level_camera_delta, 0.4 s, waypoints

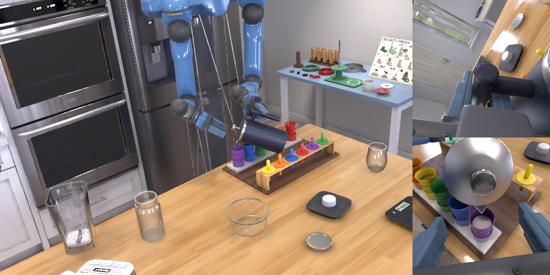R -17 854 1773, 83 53 -18, -11 -15 -98, 94. L 161 785 1743, 41 17 -90, -36 93 2, 24. Base. Camera 1049, -5 44 89, 99 11 0

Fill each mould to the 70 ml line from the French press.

R500499501500500500500 L501497503499499499476 B500500500
